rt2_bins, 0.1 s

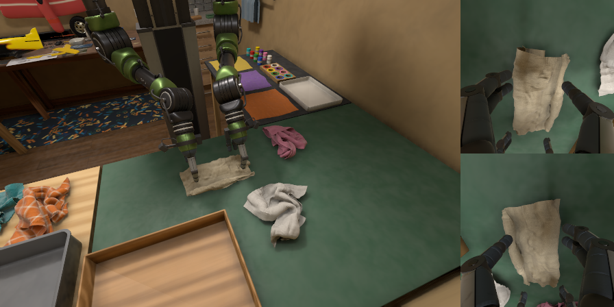R 480 -50 65, 0 0 -100, -100 1 0, 80, tips 0 -49 146, 12 47 147, -12 48 147. L 482 115 65, 0 0 -100, 100 5 0, 80, tips 0 49 146, 12 -48 147, -12 -48 147. Base. Camera 986 -65 600, -68 21 -70, 32 95 -4

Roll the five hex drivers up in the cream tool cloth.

0 126 130 128 128 128 128 93 128 128 128 128 128 128 128 128 128 126 126 128 127 128 127 92 128 128 128 128 128 128 128 128 128 128 128 128
